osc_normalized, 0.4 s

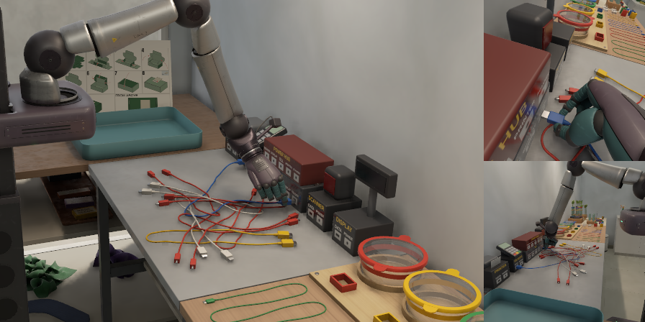R 621 -153 32, 42 -3 -91, -7 -100 0, 5, tips 16 33 124, 16 60 126, 7 45 64, -10 43 56, -22 42 51. Base. Camera -226 -1654 799, 41 84 -36, 91 -42 4

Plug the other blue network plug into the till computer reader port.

[0.008, 0.001, 0.002, 0.000, -0.006, 0.000, 1.00, -0.004, 0.009, -0.001, 0.000, -0.012, -0.001, 0.000, 0.000, 0.000, 0.000, 0.000, 0.000, 0.000, 0.000, 0.000, 0.000, 0.000, 0.000]
